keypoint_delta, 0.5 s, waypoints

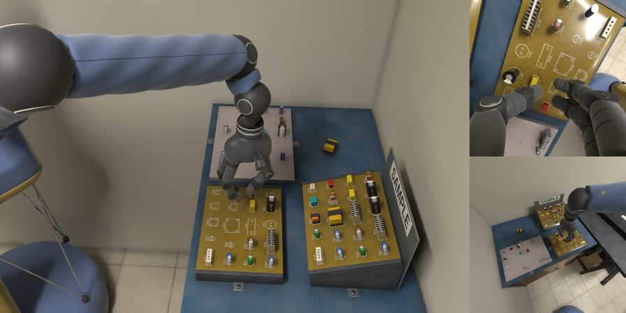R 25 827 797, -5 100 -3, -96 -6 -28, 14, tips 0 -19 177, 15 18 178, -15 17 178. Base. Camera 928, 0 67 74, 100 0 0

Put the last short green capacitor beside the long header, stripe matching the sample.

R455505684504499502504501502t500500500i500500500m500500500 B500500500
